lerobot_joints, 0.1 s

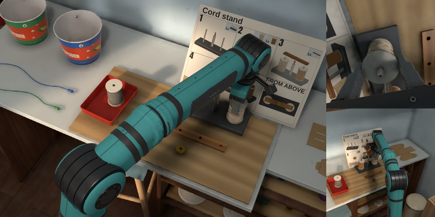R joints 0 14 82 0 84 -110, 797 5 110, 0 1 -100, -94 -35 0, 55. Camera 73 -390 1123, 43 43 -80, 72 -70 1
{"j1.pos": -0.3, "j2.pos": 13.5, "j3.pos": 82.3, "j4.pos": 0.4, "j5.pos": 84.0, "j6.pos": -110.3, "grip.pos": 50}

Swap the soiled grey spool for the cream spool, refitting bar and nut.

{"j1.pos": -0.3, "j2.pos": 13.5, "j3.pos": 82.8, "j4.pos": 0.4, "j5.pos": 83.4, "j6.pos": -110.3, "grip.pos": 41}
